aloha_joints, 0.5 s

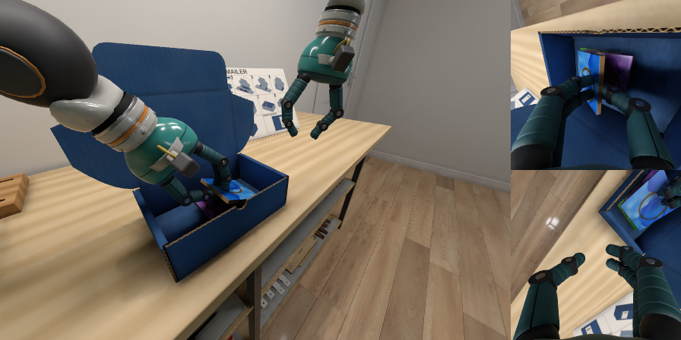R joints 93 45 -77 77 101 -79 -41, 539 -100 149, 0 17 -98, 0 98 17, 30, tips 0 -24 145, 12 22 147, -12 23 146. L joints 58 55 -60 120 53 -58 30, 450 71 67, 39 -44 -81, -55 60 -59, 5, tips 0 13 147, 12 -9 146, -12 -9 145. Torso joints 486. Base. Head 0 30. Camera 199 0 247, 87 0 -50, 0 -100 0
[1.005, 0.964, -1.050, 2.095, 0.927, -1.019, 0.525, 0.04, 0.000, 0.013, 0.147, 0.012, -0.009, 0.146, -0.012, -0.009, 0.145, 1.617, 0.790, -1.352, 1.340, 1.770, -1.371, -0.710, 0.24, 0.000, -0.024, 0.145, 0.012, 0.022, 0.147, -0.012, 0.023, 0.146, 0.486, 0.000, 0.000, 0.000, -0.002, 0.519]

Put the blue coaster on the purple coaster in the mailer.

[0.999, 0.973, -1.076, 2.088, 0.958, -1.052, 0.505, 0.11, 0.000, 0.018, 0.147, 0.012, -0.014, 0.146, -0.012, -0.014, 0.146, 1.619, 0.790, -1.352, 1.341, 1.770, -1.372, -0.709, 0.24, 0.000, -0.025, 0.145, 0.012, 0.023, 0.147, -0.012, 0.024, 0.146, 0.485, 0.000, 0.000, 0.000, -0.002, 0.519]
